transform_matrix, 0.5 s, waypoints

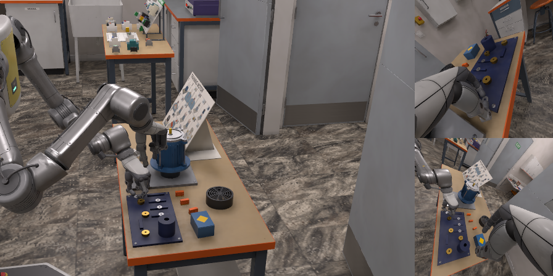R 536 -377 308, 0 0 -100, 63 78 0, 21, tips 14 25 134, 16 77 135, 7 47 80, -11 44 71. L 511 -108 9, -3 -6 -100, -71 70 -2, 2, tips 18 -37 121, 19 -64 122, 7 -47 74, -10 -44 67. Base. Camera 413 -1610 963, 21 88 -43, 98 -22 4
right matrix: -0.781 0.625 0.001 0.536 0.625 0.781 0.000 -0.377 0.000 0.001 -1.000 0.308; gripper: 0.021; thumb: 0.014 0.025 0.134; index: 0.016 0.077 0.135; middle: 0.007 0.047 0.080; ring: -0.011 0.044 0.071
left matrix: -0.702 -0.712 -0.031 0.511 -0.709 0.702 -0.065 -0.108 0.068 -0.023 -0.997 0.009; gripper: 0.002; thumb: 0.018 -0.037 0.121; index: 0.019 -0.064 0.122; middle: 0.007 -0.047 0.074; ring: -0.010 -0.044 0.067
base: 0.000 0.000 0.000

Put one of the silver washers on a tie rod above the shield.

right matrix: -0.781 0.625 0.001 0.536 0.625 0.781 0.000 -0.378 0.000 0.001 -1.000 0.308; thumb: 0.015 0.025 0.133
left matrix: -0.702 -0.712 -0.031 0.512 -0.709 0.702 -0.064 -0.108 0.067 -0.023 -0.997 0.027; gripper: 0.000; thumb: 0.018 -0.039 0.121; index: 0.019 -0.062 0.122; middle: 0.007 -0.048 0.070; ring: -0.010 -0.044 0.063
